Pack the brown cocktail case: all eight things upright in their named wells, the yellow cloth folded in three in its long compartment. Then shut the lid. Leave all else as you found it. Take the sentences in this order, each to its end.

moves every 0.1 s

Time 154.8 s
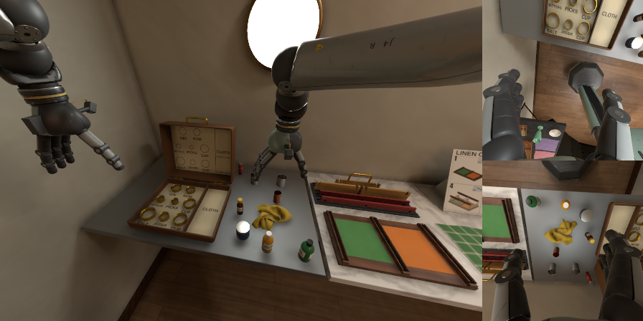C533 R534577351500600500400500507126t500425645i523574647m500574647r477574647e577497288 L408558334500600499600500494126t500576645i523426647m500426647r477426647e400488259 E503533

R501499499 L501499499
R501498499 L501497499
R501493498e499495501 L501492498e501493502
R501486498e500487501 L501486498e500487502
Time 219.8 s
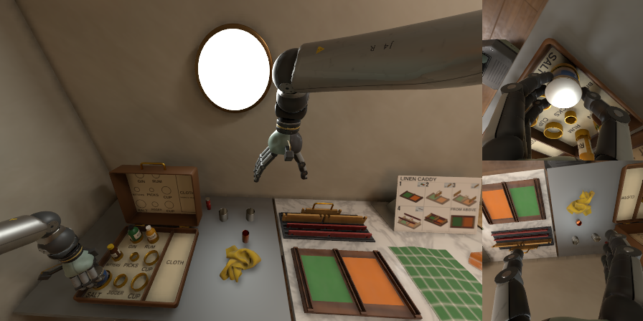C533 R534578351500600500400500507126t500425645i523574647m500574647r477574647e578498289 L360681323501600499447502585049t500535644i523477646m500468646r477479646e362564263 E503533

L501503499
L501504498
L501504499
L500504499
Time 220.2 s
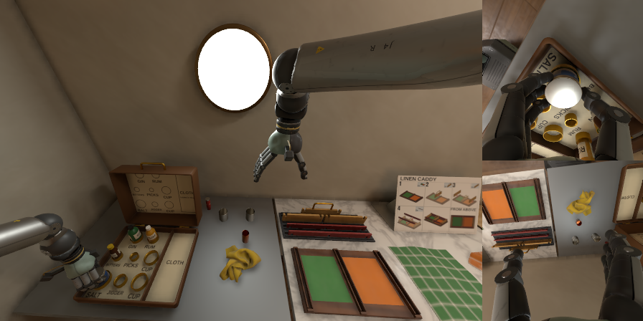C533 R534578351500600500400500507126t500425645i523574647m500574647r477574647e578498289 L360683323501600499447502585049t500535644i523477646m500468646r477479646e362565264 E503533

L500504499
L501504498
L501503498
hold
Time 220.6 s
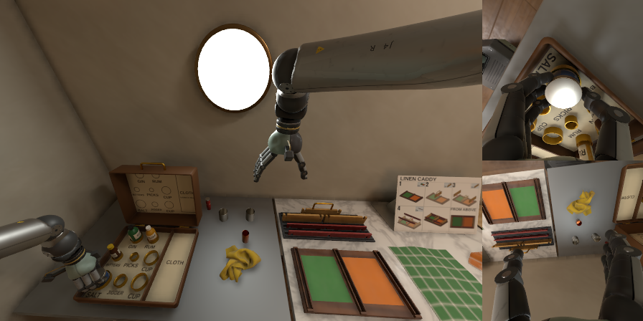C533 R534578351500600500400500507126t500425645i523574647m500574647r477574647e578498289 L360685323501600499447502585049t500535644i523477646m500468646r477479646e362566265 E503533

hold
hold
L501499499
hold
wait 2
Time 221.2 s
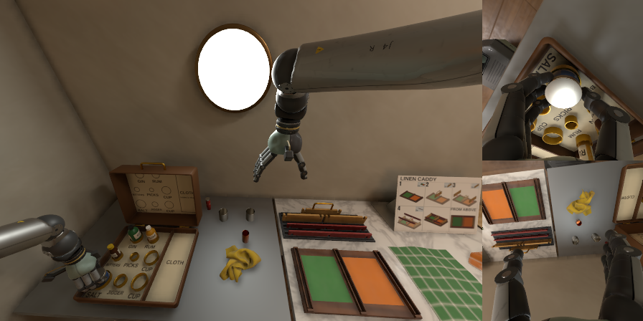C533 R534578351500600500400500507126t500425645i523574647m500574647r477574647e578498289 L360685323501600498447502585049t500535644i523477646m500468646r477479646e363566265 E503533

Lt500480495i500511497m500511498r500512497
Lt500496500i500502500m500502500r500502500
Lt500501500i500499500m500499500r500499500
hold
Lt500500499i500499500m500499500r500499500
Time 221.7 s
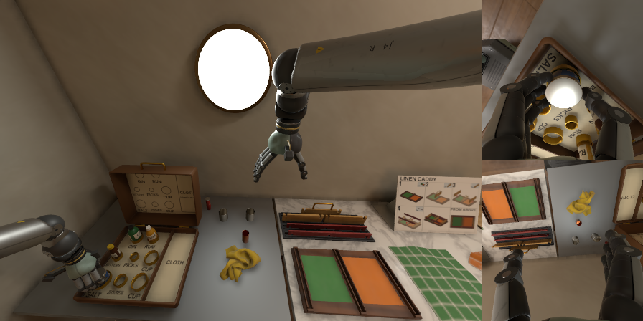C533 R534578351500600500400500507126t500425645i523574647m500574647r477574647e578498289 L360685323501600498447502585053t500538645i523476647m500467646r477477647e362566265 E503533

Li500499500m500499500r500499500
Lt500503500i500496500m500496500r500496500
Lt500507500i500488499m500493500r500488499
Lt500512500i500482499m500490500r500481499
Li500484500m500490500r500482500
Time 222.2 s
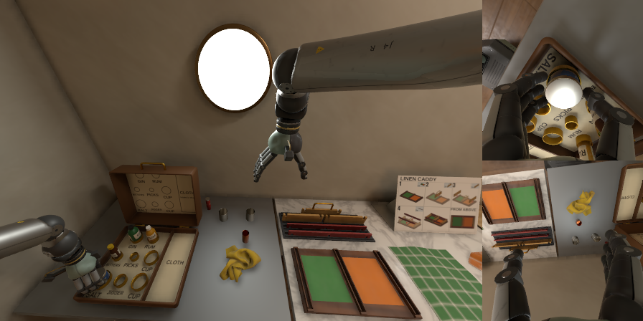C533 R534578351500600500400500507126t500425645i523574647m500574647r477574647e578498289 L360685323501600498447502585066t500544644i523465646m500461647r477467646e363566265 E503533

Lt500505500m500494500r500489500
Lm500498500
Lt500498501i500499500
hold
L501494499t500497500
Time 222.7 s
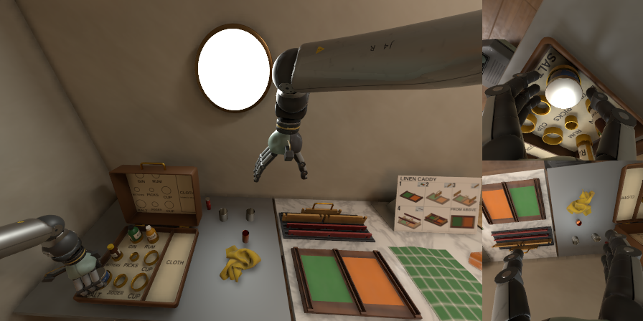C533 R534578351500600500400500507126t500425645i523574647m500574647r477574647e578498289 L360685323501600499447502585075t500548645i523456646m500455647r477456646e363566265 E503533

L502483499t500498500
L506470499
L516458501
L525452503
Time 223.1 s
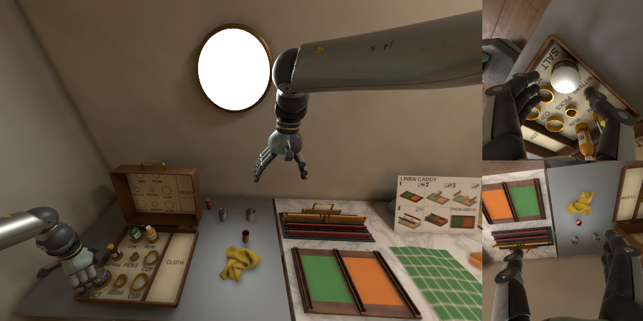C533 R534578351500600499400500507126t500425645i523574647m500574647r477574647e578498289 L363674323501600499447501585073t500546645i523456646m500455647r477456646e361563260 E503533

L532454504
L538458505
L542462507
L544464507
